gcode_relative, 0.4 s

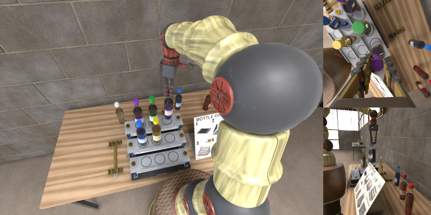R 480 -145 1200, 1 -1 -100, 70 -71 1, 27. Base. Camera 42 153 1716, 55 -32 -77, -50 -87 0

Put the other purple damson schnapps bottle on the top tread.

G91 G1 X1.6 Y5.0 Z-16.2 A0.2 B0.1 C1.4 S15.9
